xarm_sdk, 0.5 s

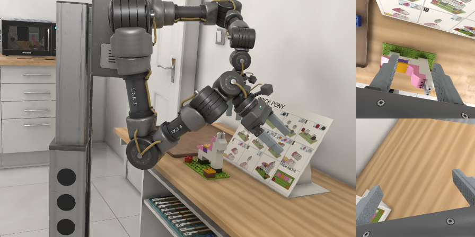R 502 -345 252, 75 -22 -63, -42 -89 -19, 110. L 463 99 213, 0 0 -100, 38 -92 0, 54. Base. Camera 112 -1443 566, 9 97 -24, 99 -7 7
right.set_servo_cartesian([502.1, -345.0, 251.8, -163.2, -49.1, -38.4])
right.set_gripper_position(850)
left.set_servo_cartesian([462.6, 99.1, 212.5, -179.9, 0.2, 22.5])
left.set_gripper_position(414)
base.move(0.0, 0.0, 0.0)

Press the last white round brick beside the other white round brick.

right.set_servo_cartesian([501.9, -345.9, 251.6, -163.2, -49.1, -38.5])
left.set_servo_cartesian([466.2, 104.4, 213.4, -179.9, 0.2, 22.5])
left.set_gripper_position(611)
